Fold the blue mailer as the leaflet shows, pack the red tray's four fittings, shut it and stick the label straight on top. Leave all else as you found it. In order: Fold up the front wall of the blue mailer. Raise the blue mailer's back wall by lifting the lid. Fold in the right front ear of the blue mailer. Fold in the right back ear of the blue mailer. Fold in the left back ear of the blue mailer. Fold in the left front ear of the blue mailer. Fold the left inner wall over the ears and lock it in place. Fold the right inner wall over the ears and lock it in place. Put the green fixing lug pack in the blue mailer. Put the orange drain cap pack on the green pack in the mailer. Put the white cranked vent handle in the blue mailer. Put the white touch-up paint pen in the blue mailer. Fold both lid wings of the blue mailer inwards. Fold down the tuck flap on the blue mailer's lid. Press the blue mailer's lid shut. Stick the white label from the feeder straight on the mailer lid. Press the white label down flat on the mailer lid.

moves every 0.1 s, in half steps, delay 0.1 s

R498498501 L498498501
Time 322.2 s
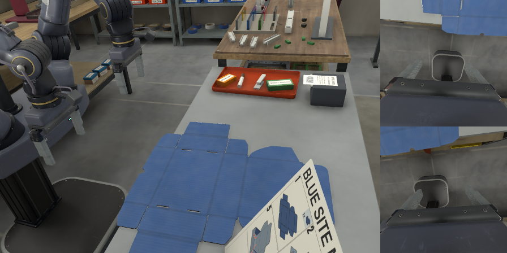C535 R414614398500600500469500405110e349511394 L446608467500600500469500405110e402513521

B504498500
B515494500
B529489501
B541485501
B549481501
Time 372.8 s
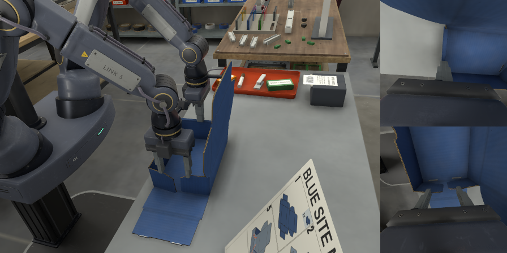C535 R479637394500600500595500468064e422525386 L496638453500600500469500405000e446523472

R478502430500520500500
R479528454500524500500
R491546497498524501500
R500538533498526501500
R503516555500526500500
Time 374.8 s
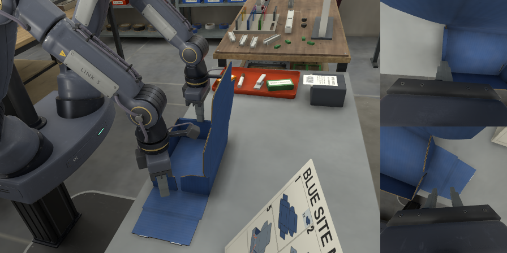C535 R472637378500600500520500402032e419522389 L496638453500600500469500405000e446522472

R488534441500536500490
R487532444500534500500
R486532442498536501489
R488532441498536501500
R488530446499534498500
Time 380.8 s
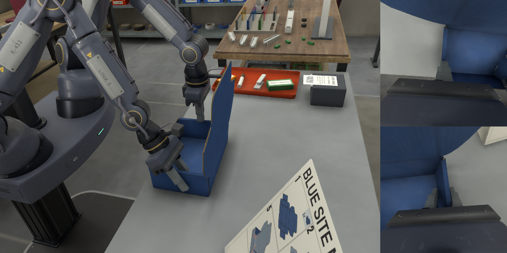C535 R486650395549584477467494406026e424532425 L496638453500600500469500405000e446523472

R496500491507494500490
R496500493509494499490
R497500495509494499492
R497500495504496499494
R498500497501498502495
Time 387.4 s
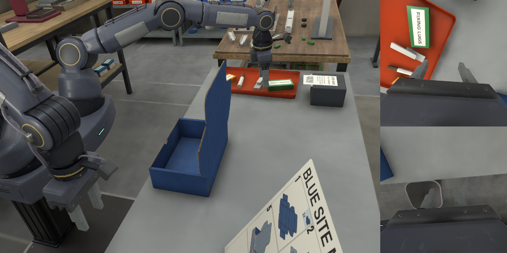C535 R439624351500600500470500405044e389510375 L558638512507600500497500400076e478563500

B506509500
B514522501
B521534501
B526540501
B526541501
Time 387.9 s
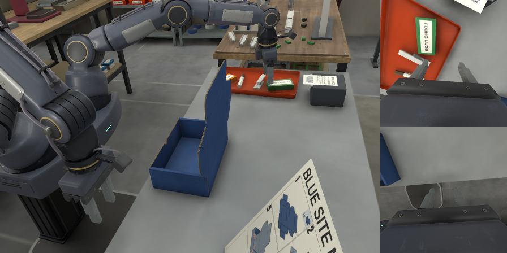C535 R449624359500600500470500405044e401510385 L567639520507600500497500400076e490563510

B521534501
B513521501
hold
hold
hold
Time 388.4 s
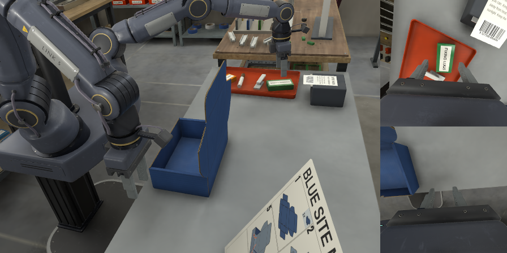C535 R460624369500600499470499404044e409510392 L578638530507600500497500400076e498562517

hold
hold
hold
hold
L501520497
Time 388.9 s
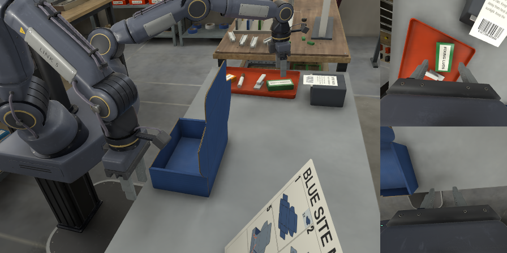C535 R460624369500600500470500404044e410510392 L578639530507600500497500400076e498563517

L503542498
L503550498
L502544499
L500540500
L498538501499500498495
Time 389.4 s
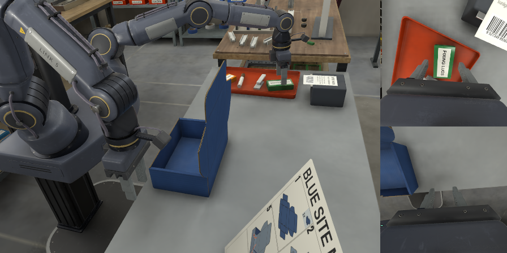C535 R460624369500600500470500404044e410510392 L579649530507600500497500400076e500571518

L497526499
L497510499
L497500499500500500495
hold
L498498501500500500495
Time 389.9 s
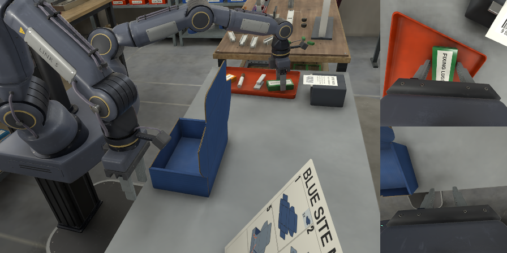C535 R460624369500600500470500404044e410510392 L579654530507600499497500400066e501573518

hold
L497498499500500500495
hold
L497498499500500500495
hold
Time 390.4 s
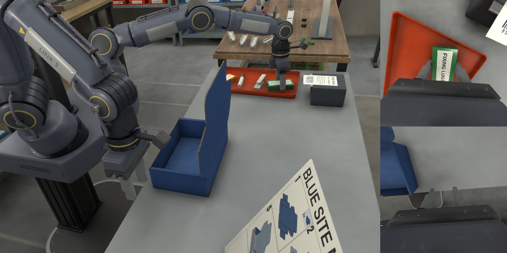C535 R460624369500600500470500404044e410510392 L579654530507600499497500400054e501573518

L497496499500500500495
L494470499
L490432495
L471422478502504499500
L445446460
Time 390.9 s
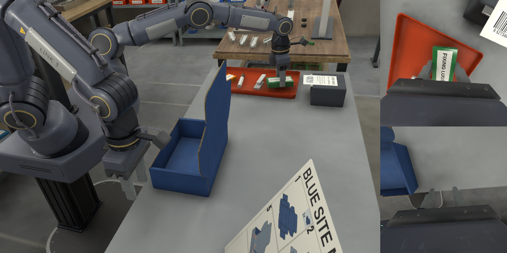C535 R460624369500600500470499404044e410510392 L578648529507600499497500400054e499568517

L424468447500506500500
L417476442500506500500
L412480438500508500500
L413482440499506503500
L412480438499506503500
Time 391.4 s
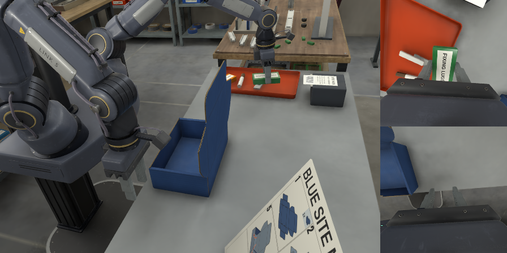C535 R460624369500600500470500404044e410510392 L557638514508600499491500400054e485537509

L412480438500506500500
L415480439500508500500e448448472
L413480440499508503500
L413482440499506503500
L416482440500506500500
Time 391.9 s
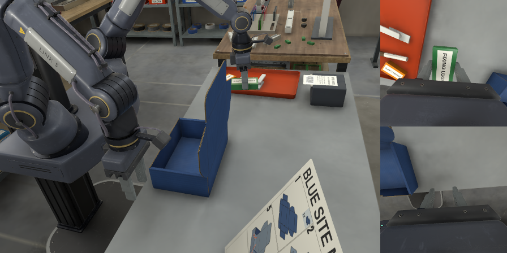C535 R460624368500600500470500404044e410510392 L536634499507600499485500401054e473524503

L418482437500506500500
L421482434500506500500
L426484427500506500500
L432486418500508500500
L440488412499508503500
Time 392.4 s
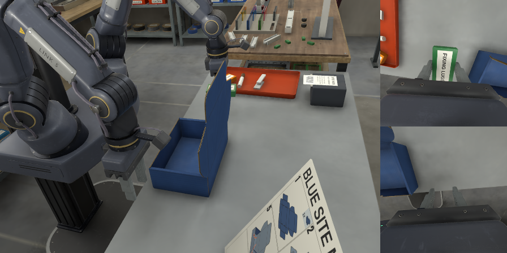C535 R460624369500600500470500404044e410510392 L513629479508600499479500402054e456514496

L451492410499506503500
L456492404500506500500
L460492399500506500500
L463494403500506500500
L464496404498506501500e477512443
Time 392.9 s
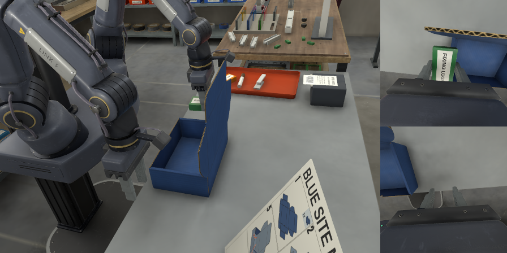C535 R460624368500600500470500404044e410510392 L502628456507600499473501404054e450514487

L469506413e483516444
L476522434499504498500e497522452
L485548459e512528456
L494570487e527534461
L498584501e537540462
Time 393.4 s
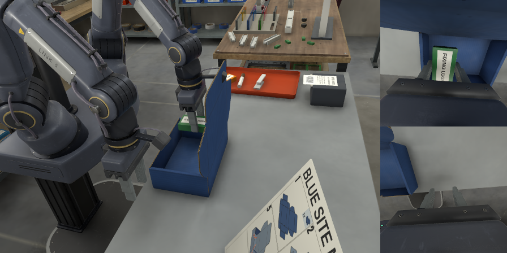C535 R460624368500600500470500404044e410510392 L494635436507600498470500405054e449521471

L501582504e538544463
L499568503
L498548501
L498526501
L499510503500500500516
